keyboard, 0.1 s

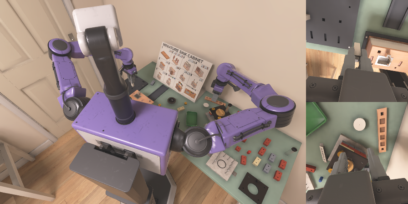R 357 738 619, 0 100 -1, 53 0 85, 43. L -185 717 775, 0 100 1, 73 1 -69, 13. Base. Camera 865, -4 78 63, 100 5 0

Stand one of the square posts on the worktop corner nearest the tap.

L> d9 r6 s13 x13
